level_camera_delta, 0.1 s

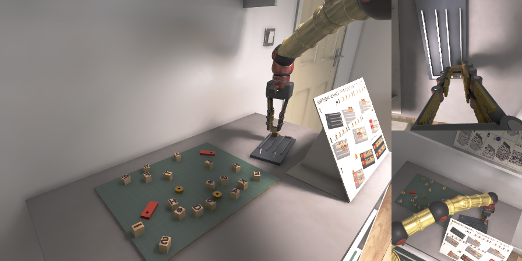R 323 372 893, 0 100 0, -83 0 56, 23. Base. Camera 445, 0 40 91, 100 1 0

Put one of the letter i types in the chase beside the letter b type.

R500511499500500500496 B500500500
